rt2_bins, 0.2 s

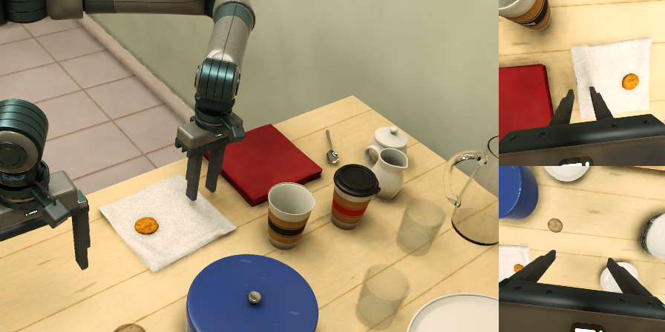R 690 18 158, 0 0 -100, 0 -100 0, 128. L 530 413 34, 0 -6 -100, 10 -99 6, 39. Camera 1307 -142 892, -58 51 -63, 58 81 11

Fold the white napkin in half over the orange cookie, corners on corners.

0 128 128 128 128 128 128 0 128 128 119 128 128 128 177
